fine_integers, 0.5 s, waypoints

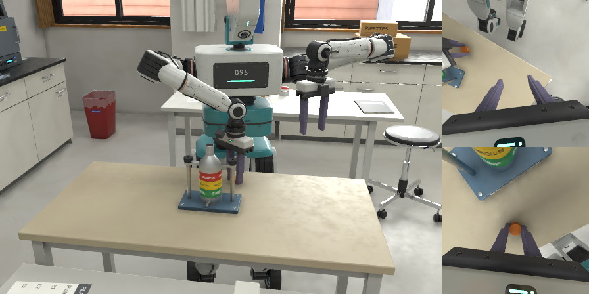R 332 -39 15, 0 0 -100, -80 -60 0, 33. L 349 220 203, 0 0 -100, -42 91 0, 69. Base. Camera 1684 -201 693, -92 8 -38, 8 100 0
33194,-3931,1458,-28107,13984,21,3263,34898,21995,20295,-6723,30676,37,6887,0,0,0

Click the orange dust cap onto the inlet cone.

36428,-6039,15963,-28288,13714,24,2043,34897,21995,20294,-6724,30672,37,6887,5,0,0
